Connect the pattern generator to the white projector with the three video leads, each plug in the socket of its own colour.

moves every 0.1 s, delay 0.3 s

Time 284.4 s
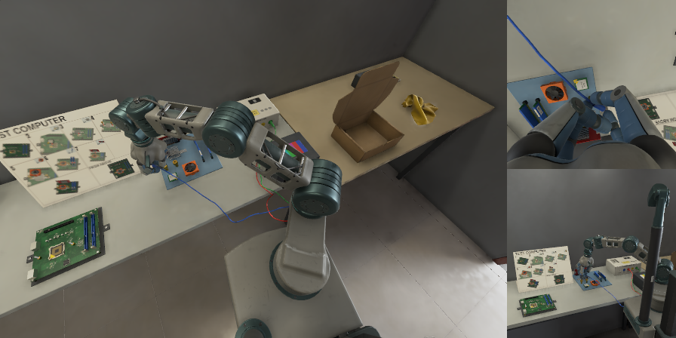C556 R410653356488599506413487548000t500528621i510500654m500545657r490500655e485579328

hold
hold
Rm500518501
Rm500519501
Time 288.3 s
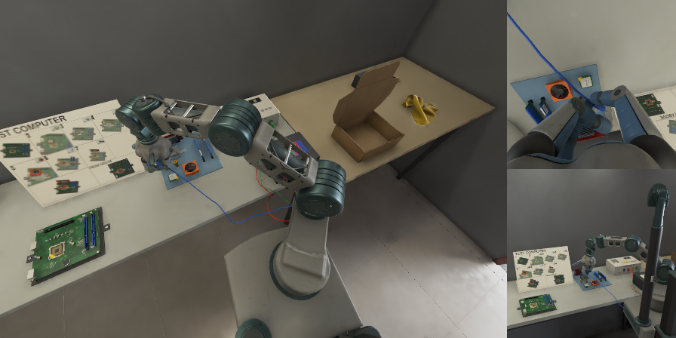C556 R414652359487599508415485551079t500528621i510500654m500626636r490500655e489577328

R542498531502510503500
R543499530502510503500
R544501529502511502500
R544503527502511502500
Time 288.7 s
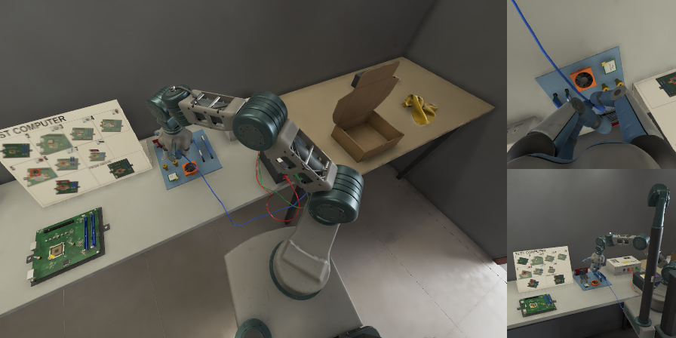C556 R430651371484598513424480562079t500528621i510500654m500626636r490500655e503574329

R544506526503510502500e527498498
R545509524503510502500
R545511523503510502500
R545512522503510502500
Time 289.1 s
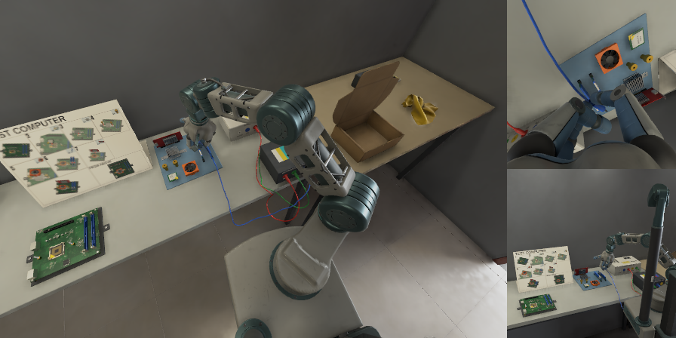C556 R449651383483597518435475572079t500528621i510500654m500626636r490500655e516570329

R545514522503510501500
R545514521503509501500
R545517521502508501500e520504502
R543519520502507501500e518509503
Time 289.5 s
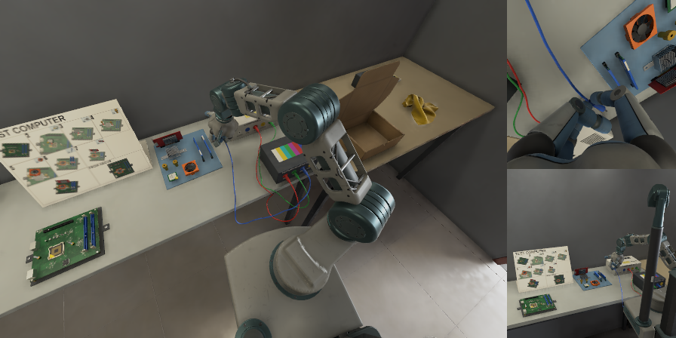C556 R468655393483595525448470580079t500528621i510500654m500626636r490500655e526569328

R537520518502506501500
R530520515
R522517511
R515512507500501500500
